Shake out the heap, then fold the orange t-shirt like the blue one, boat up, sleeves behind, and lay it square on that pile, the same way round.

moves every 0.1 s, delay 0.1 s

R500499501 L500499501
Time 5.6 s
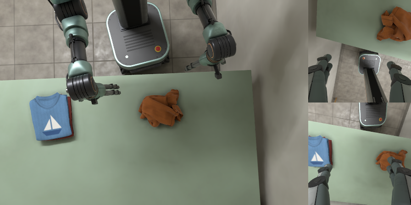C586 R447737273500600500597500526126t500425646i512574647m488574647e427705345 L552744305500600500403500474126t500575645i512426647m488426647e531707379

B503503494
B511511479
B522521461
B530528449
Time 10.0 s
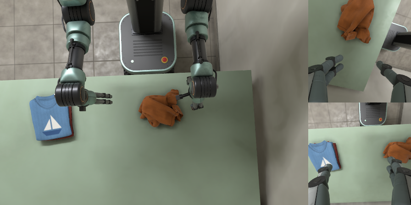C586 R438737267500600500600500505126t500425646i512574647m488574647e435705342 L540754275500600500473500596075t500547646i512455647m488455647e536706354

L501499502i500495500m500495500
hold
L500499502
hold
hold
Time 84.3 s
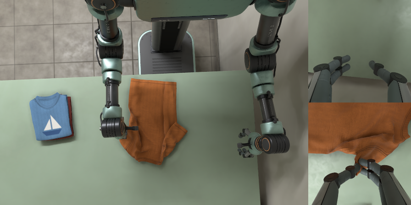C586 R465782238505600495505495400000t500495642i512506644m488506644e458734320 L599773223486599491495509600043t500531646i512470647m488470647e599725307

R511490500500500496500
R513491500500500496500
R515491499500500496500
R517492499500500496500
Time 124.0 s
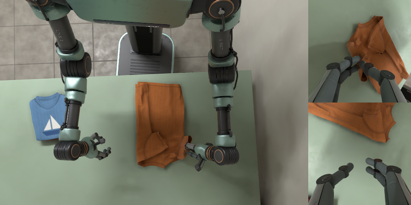C586 R445772219537593498541481411028t500477646i512522647m488522647e427725301 L539777215455589498427465559000t500507644i512494645m488492645e562724296

L481492501500499497500
L480493501500499497500
L479493500500500497500
L480496501501500497500
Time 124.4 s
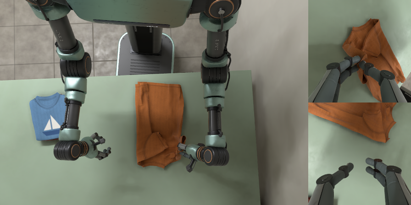C586 R445772220537593498541481411028t500477646i512522647m488522647e427725301 L531774214460591497425468558000t500507644i512494645m488492645e555726296

L480497500
L479499500500499499500
L479500501
L478502501
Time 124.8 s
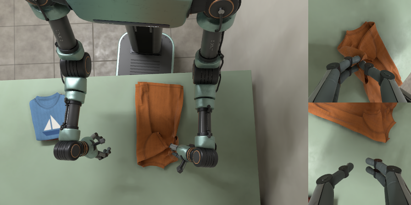C586 R445772219537593498541481411028t500477646i512522647m488522647e427725301 L522773214462593498424470558000t500507644i512494645m488492645e547726295

L478504501
L478506500500499500500
L479507500
L480507501
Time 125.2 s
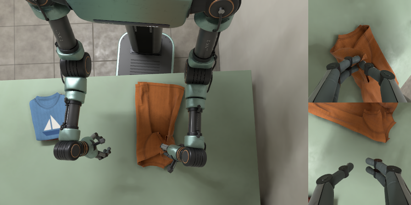C586 R445772220537593498541481411028t500477646i512522647m488522647e427725301 L513775214462593498423470557000t500507644i512494645m488492645e540726295

L482508501
L484509501500499501500
L486509501500499502500
L487510501500500503500
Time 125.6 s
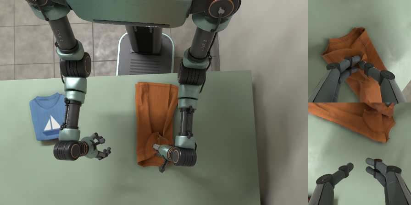C586 R445772220537593498541481411028t500477646i512522647m488522647e427725301 L505779213462592498423470556000t500507644i512494645m488492645e534726294

L487511501500500503500
L487512501500499503500
L488513501500499503500
L489515501500500503500
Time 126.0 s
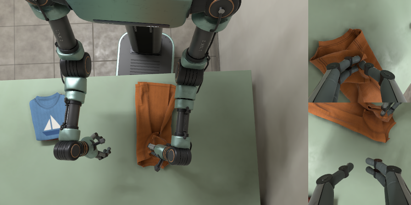C586 R445772219537593498541481411028t500477646i512522647m488522647e427725301 L499784213458591498424466556000t500507644i512494645m488492645e532725294

L490515501500500503500
L491516501500499503500
L492516501
L496510501499500501500
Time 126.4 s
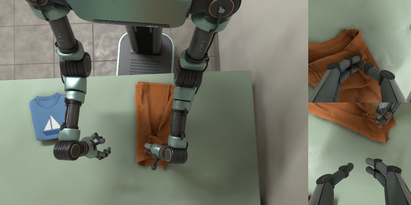C586 R445772220537593498541481411028t500477646i512522647m488522647e427725301 L495791213454589498425463555000t500507644i512494645m488492645e531724292

L499502501499500501500
hold
hold
hold
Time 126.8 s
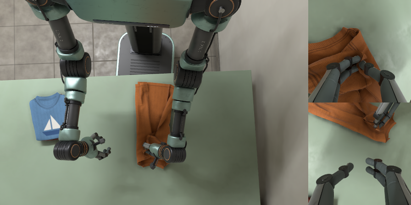C586 R445772220537593498541481411028t500477646i512522647m488522647e427725301 L494794213453588497426462555000t500507644i512494645m488492645e531724292

hold
L504501501500500499500
L507502501
L507502501500500499500
L506502501500500499500
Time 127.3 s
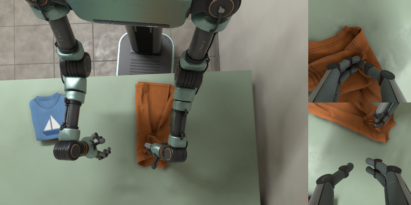C586 R445772220537593498541481411028t500477646i512522647m488522647e427725301 L495795213454589497425463555000t500507644i512494645m488492645e532724292

L504501501t500495498i500504498m500504498
Lt500503500i500497500m500498500
L501499501t500507502i500493501m500495501
L501499500t500508502i500493501m500494501
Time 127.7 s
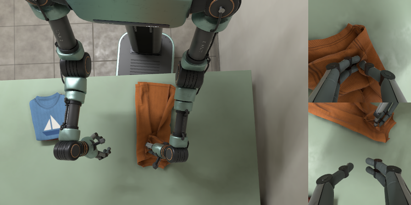C586 R445772220537593498541481411028t500477646i512522647m488522647e427725301 L497796213455589498425463555000t500508644i512492646m488491645e533724292

L502499500t500509501i500492501m500493501
Lt500505500
Li500497500
Lt500503500i500496500m500496500
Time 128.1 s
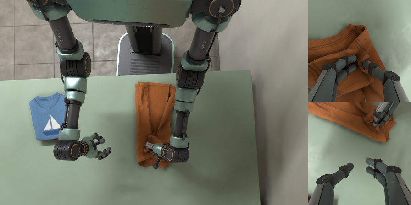C586 R445772220537593498541481411028t500477646i512522647m488522647e427725301 L497796213455589498425463555016t500517645i512484647m488485647e533724291

Li500497500
L501498501t500503500i500497500m500496500
L503494502499501500500t500502500
L504488503499502499500t500502500i500498500m500497500
L505481504499503499500t500502500
L505476504499503499500t500502500i500498500m500498500
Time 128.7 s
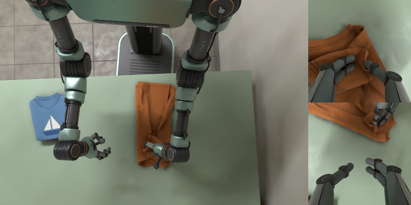C586 R445772219537593498541481411028t500477646i512522647m488522647e427725301 L498794213455589497425464556023t500521645i512480647m488480646e533725293

L506476504499503499500
L507480505499503499500
L509485506499504498500
L511489506498505497500t500501500i500499500m500499500
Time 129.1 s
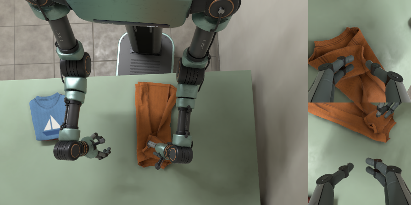C586 R445772220537593498541481411028t500477646i512522647m488522647e427725301 L501784215457590498427467560027t500523645i512478647m488478646e534726295

L513491507498506497500
L515492508498506497500
L517491508498505497500
L519492509498505496500t500501500
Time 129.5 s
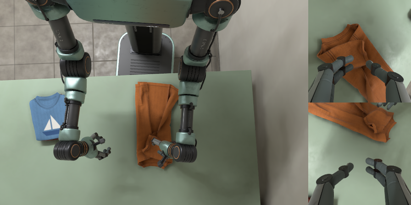C586 R445772220537593498541481411028t500477646i512522647m488522647e427725301 L506780217460592498431472567028t500523645i512478647m488478647e536728298

L521493510498506496500
L524493511499506496500
L526493512499506497500
L528494513498506497500i500499500m500499500
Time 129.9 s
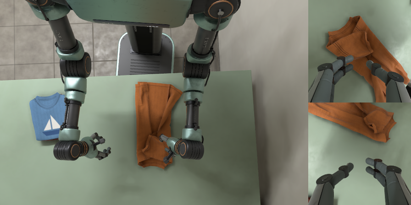C586 R445772220537593498541481411028t500477646i512522647m488522647e427725301 L515778221466594499435477573029t500524645i512478647m488478647e540730301

L530495513498505496500
L532495515498505496500
L533496515498506496500
L535497516498506496500t500501500i500499500m500499500
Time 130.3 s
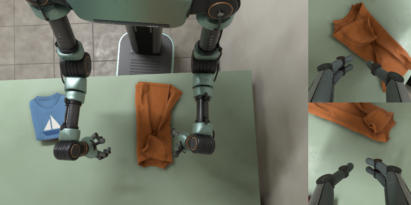C586 R445772220537593498541481411028t500477646i512522647m488522647e427725301 L528775227471596499440483578030t500524645i512477647m488477647e549731306

L536497516499505497500
L535498515499505497500
L523499510
L508499505
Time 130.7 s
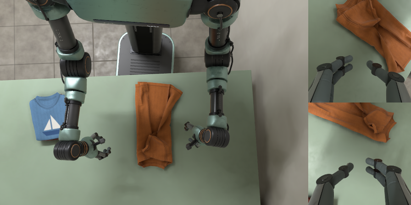C586 R445772220537593498541481411028t500477646i512522647m488522647e427725300 L543775233475597499446487583032t500525645i512476647m488476647e562731313

hold
hold
hold
L500499501
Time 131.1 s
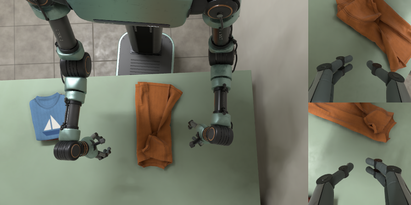C586 R445772220537593498541481410028t500477646i512522647m488522647e427725300 L545775234476597499447488584032t500525645i512476647m488476647e565731314

L499499506500498500500
L497500515501495499500
L495501523502492499500
L493501525502491499500
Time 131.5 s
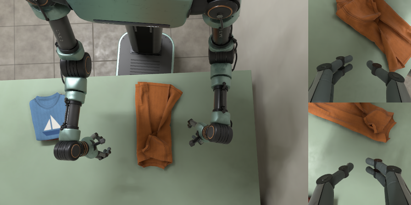C586 R446772219537593498541481411028t500477646i512522647m488522647e427725300 L545775236476597499445488583032t500525645i512476647m488476647e565731316

L493501524502491499500
L494502524502491499500
L495503524502491499500
L494504524502490500500
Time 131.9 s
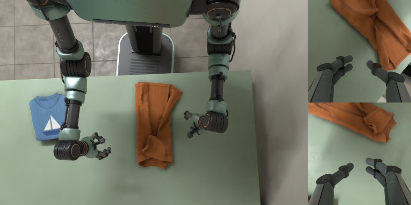C586 R445772220537593498541481411028t500477646i512522647m488522647e427725300 L542776245478598499435486574032t500525645i512476647m488476647e564733326

L494504523502491500500
L494504524502491499500
L495504524502491499500
L495505524502491499500
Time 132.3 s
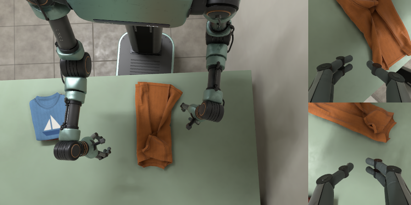C586 R446772220537593498541481411028t500477646i512522647m488522647e427725300 L539778257479598498424485563032t500525645i512476647m488476647e562734336

L495506524502491499500
L495507523502491499500
L495508523502491499500
L495508523502491499500
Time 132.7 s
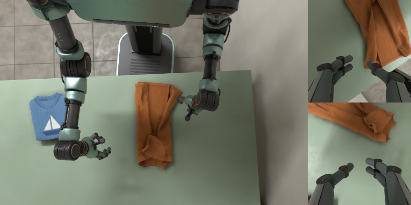C586 R445772220537593498541481411028t500477646i512522647m488522647e427725300 L537781266481598499416484551032t500525645i512476647m488476647e559733346

L495509523502491499500
L495510523502491499500
L495511523502490499500
L496512524502490499500
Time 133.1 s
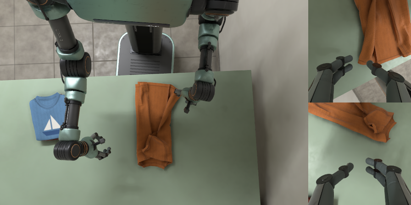C586 R445772220537593498541481411028t500477646i512522647m488522647e427725300 L535784275482598499410484541032t500525645i512476647m488476647e555732356

L497509519501493500500
L498504509500497500500
hold
hold
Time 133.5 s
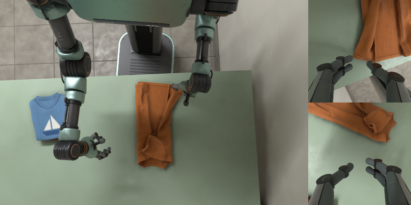C586 R445772220537593498541481411028t500477646i512522647m488522647e427725300 L534789283483599499406484529032t500525645i512476647m488476647e551730363

hold
L500505500
L499511500
L498516499
